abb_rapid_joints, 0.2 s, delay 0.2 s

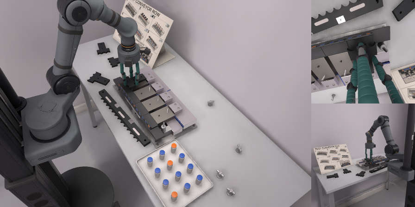R joints -52 40 16 117 -15 55 140, 456 187 921, 0 0 -100, -61 79 0, 52. Torso joints 709. Base. Camera 209 -660 1746, 27 60 -75, 92 -40 1
MoveAbsJ [-51.8,39.8,16.4,117.2,-14.6,54.5,139.8], vmax, fine, tool0;
g_MoveTo 51.5;
Set_torso [708.9];
Set_base [0.0,0.0,0.0];

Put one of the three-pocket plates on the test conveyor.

MoveAbsJ [-52.3,40.5,18.4,118.6,-13.3,50.4,140.8], vmax, fine, tool0;
g_MoveTo 42.5;
